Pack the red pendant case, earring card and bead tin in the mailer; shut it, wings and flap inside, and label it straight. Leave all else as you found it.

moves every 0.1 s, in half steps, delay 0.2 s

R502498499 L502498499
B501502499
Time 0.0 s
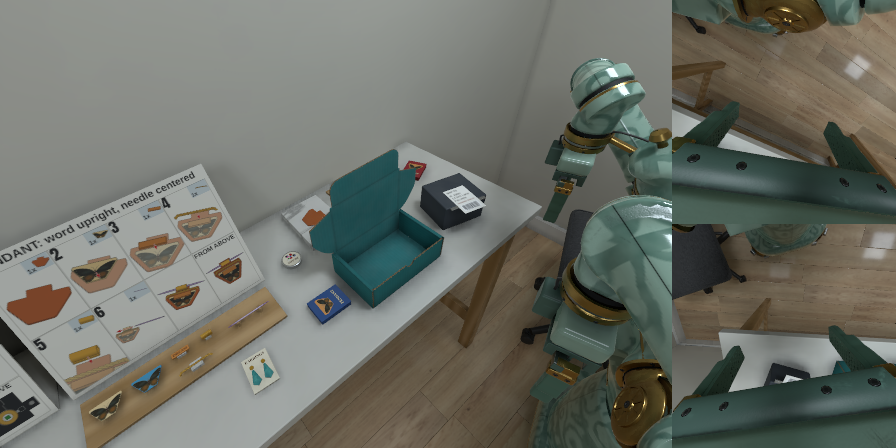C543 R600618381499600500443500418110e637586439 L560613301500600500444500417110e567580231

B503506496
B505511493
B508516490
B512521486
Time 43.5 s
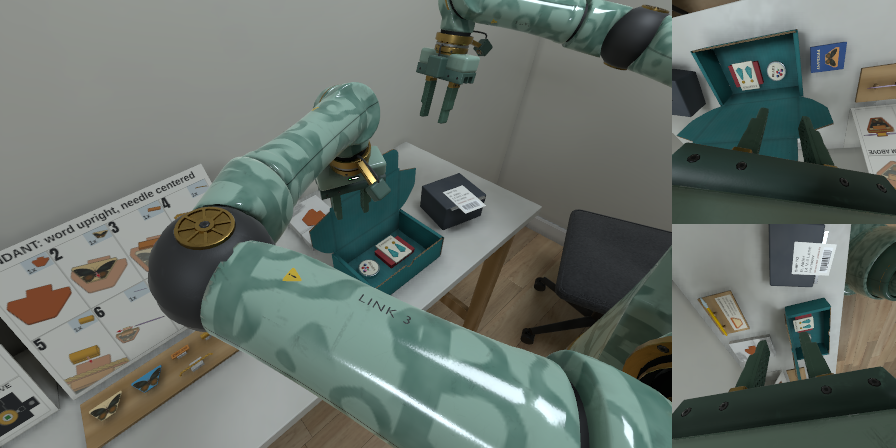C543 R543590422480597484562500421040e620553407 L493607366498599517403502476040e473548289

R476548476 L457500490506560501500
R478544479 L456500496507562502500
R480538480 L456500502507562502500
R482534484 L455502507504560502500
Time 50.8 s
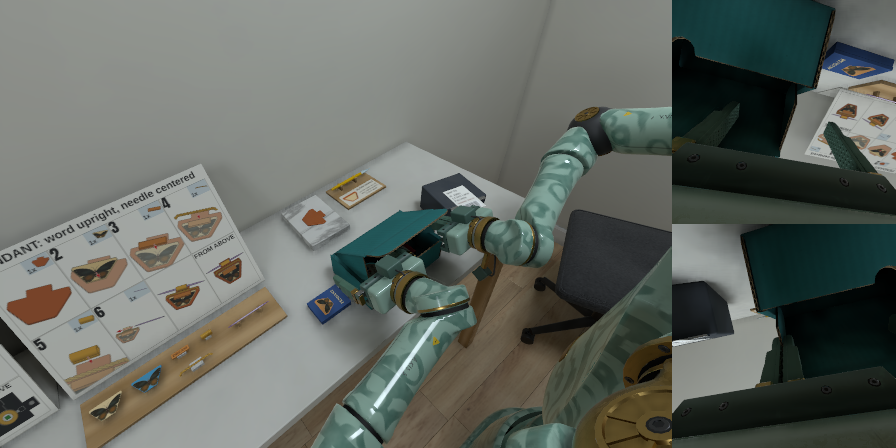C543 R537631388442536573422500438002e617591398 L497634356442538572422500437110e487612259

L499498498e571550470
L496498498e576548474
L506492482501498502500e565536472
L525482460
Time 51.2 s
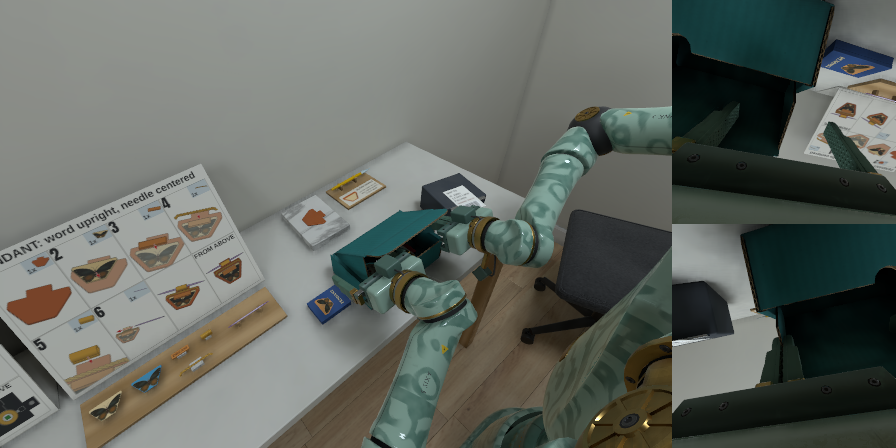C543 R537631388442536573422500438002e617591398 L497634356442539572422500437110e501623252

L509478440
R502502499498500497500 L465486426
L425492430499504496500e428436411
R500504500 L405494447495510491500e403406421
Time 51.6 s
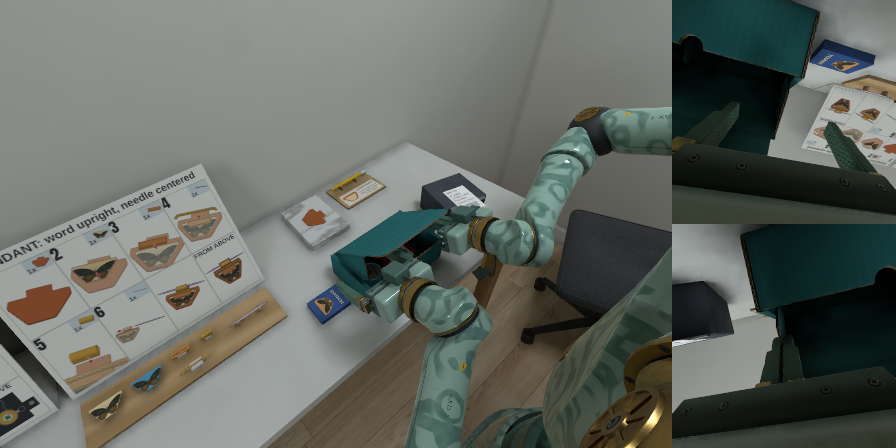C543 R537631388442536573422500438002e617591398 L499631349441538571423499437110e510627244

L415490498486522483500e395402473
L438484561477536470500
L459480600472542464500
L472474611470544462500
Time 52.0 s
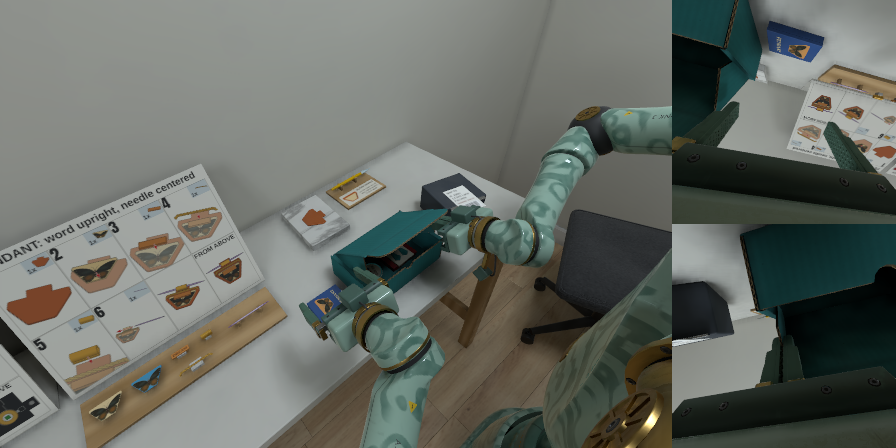C543 R537631388442537573422500438002e617591398 L482629339450545574418503443110e491610230

L494480606469546461500
L518488598469546461500e473464628
L547502585472546461500
L572516576471546459500
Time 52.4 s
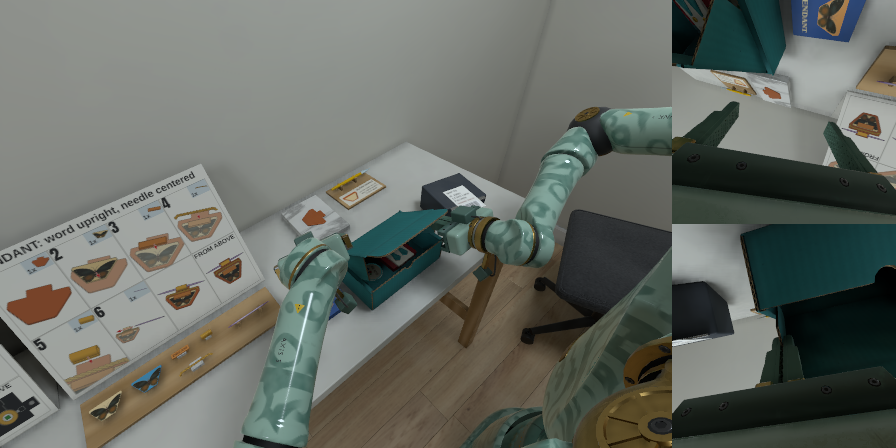C543 R537631388442537573422500438002e617591398 L474626361489570571407519467110e476597252

L586522567469544461500
L594526561470542462500
L585524550475538469500
L567518537480528475500
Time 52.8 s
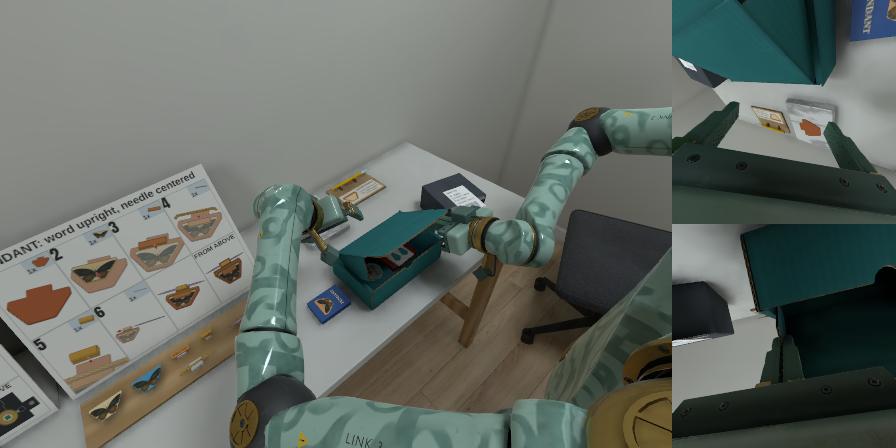C543 R537631388442537573422500438002e617591398 L487628377533580551410543491110e478593279

L540510522488516484500
L516504508495506494500
hold
hold
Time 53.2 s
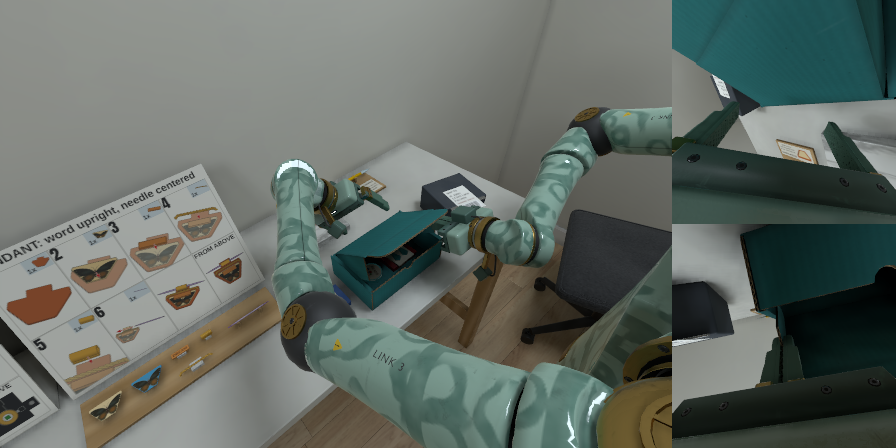C543 R537631388442537573422500438002e617591398 L502632386558576530420560502110e488590300

hold
hold
hold
L498502501
hold
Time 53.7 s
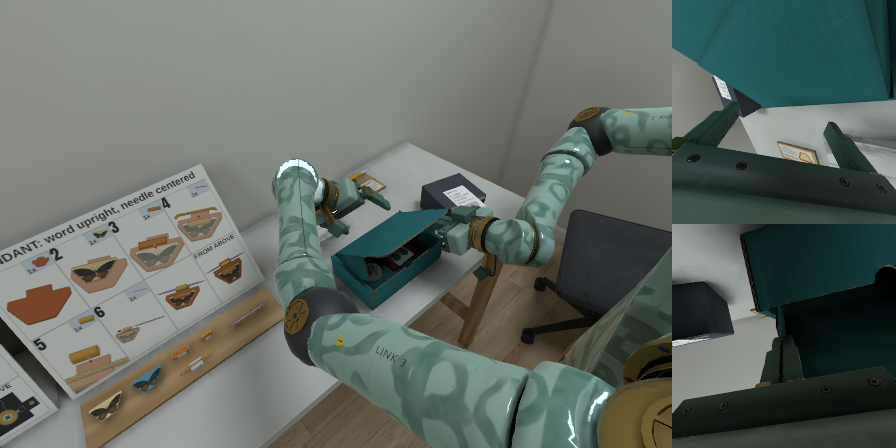C543 R537631388442537573422500438002e617591398 L502632386558576529420560502110e488589301

hold
L500502497
L509514485500502500500
L516530475
L514536479
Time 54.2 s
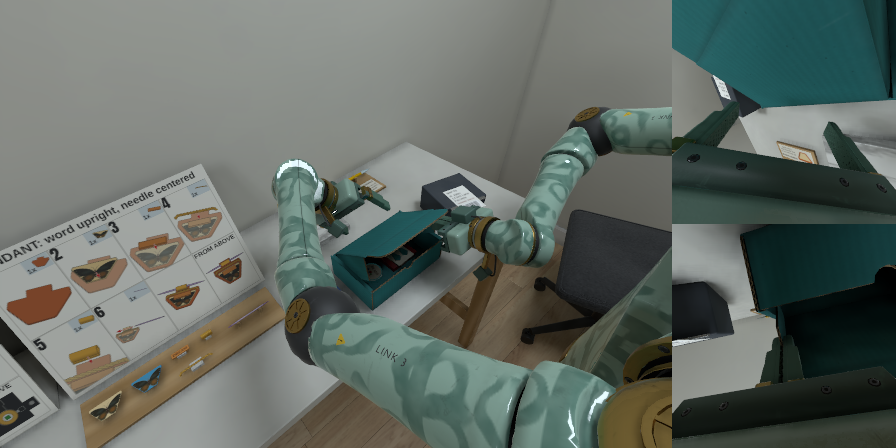C543 R537631388442537573422500438002e617591398 L502632386558576529420560502110e488590301

L507532489
L503520498
hold
hold
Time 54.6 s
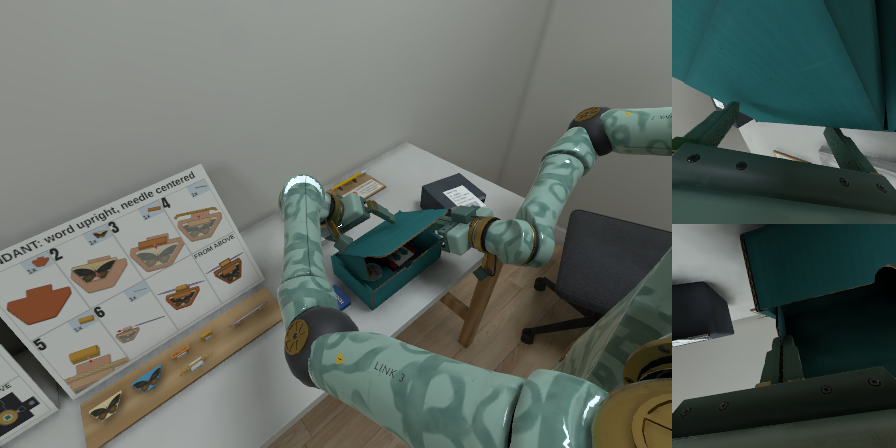C543 R537631388442537573422500438002e617591398 L504639382558576529420560503110e488594297

hold
R500500500500500500500 L499502498
hold
hold
L502500499
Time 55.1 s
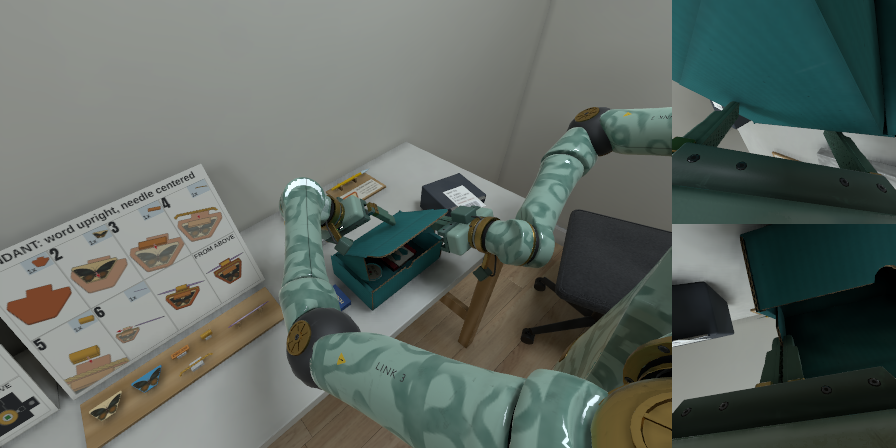C543 R537631388442536573422500438002e617591398 L504640382559576529420561503110e488595297

R500498500500500500520
hold
hold
hold
R507496492499500498500
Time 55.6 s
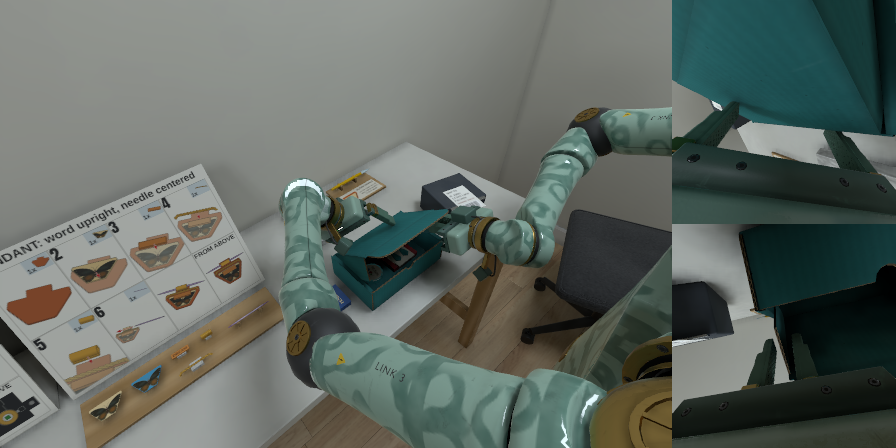C543 R537631388442536573422500438022e617591398 L504640382559576529420561503110e488595297

R520490477
R532482463499500498500e514522492
R537478456e520538484
R538478460499500498500e530548479
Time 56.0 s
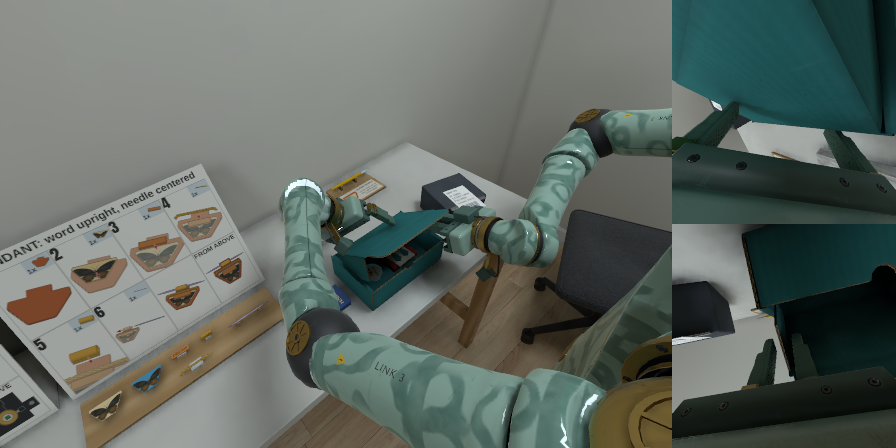C543 R539630386442537573422500438022e618593398 L504640382559576529420561503110e488595297

R539486472495500497500
R541494488488498494500
R538504506478494492500
R532508518470490488500
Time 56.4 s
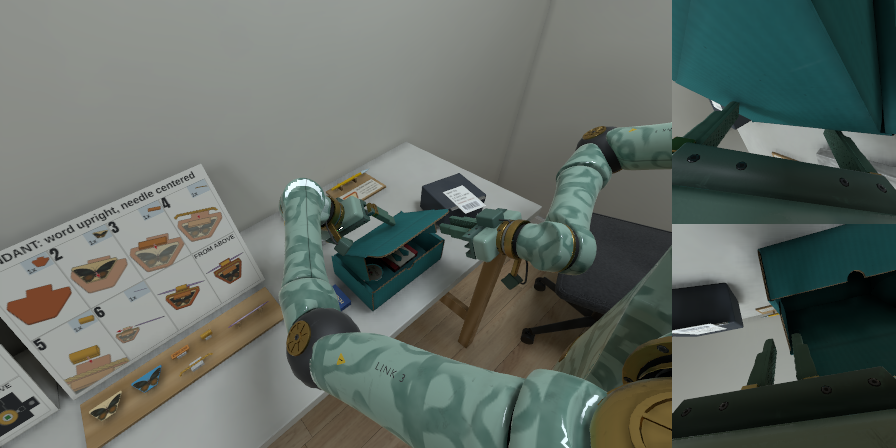C543 R547626378443540571422500437022e624600395 L504640382559576529420561503110e488595297

R529508521468488485500e552424543
R528504519468488485500e554422536
R525500513465490484500e554430526
R521494507465490484500e550438519
